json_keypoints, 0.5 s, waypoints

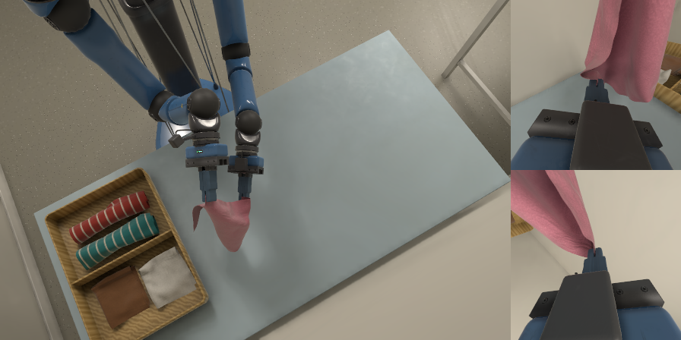R 658 -125 417, 86 -42 -30, 51 71 48, 2. L 651 -43 214, 81 -53 -24, -58 -76 -30, 2. Base. Camera 932 -107 1318, -29 12 -95, 49 87 -4
{"right": {"points": [554.8, -74.9, 452.5, 652.2, -132.9, 411.6, 663.4, -117.4, 422.2]}, "left": {"points": [553.3, 20.4, 242.4, 644.6, -51.5, 210.6, 657.3, -35.0, 217.1]}, "base": [0.0, 0.0, 0.000]}

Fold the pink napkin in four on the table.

{"right": {"points": [535.4, -106.2, 447.1, 631.7, -152.5, 391.7, 642.3, -141.3, 404.3]}, "left": {"points": [538.4, 52.2, 298.2, 629.4, -7.1, 246.0, 641.9, 6.2, 257.0]}, "base": [-0.1, 0.0, 0.000]}
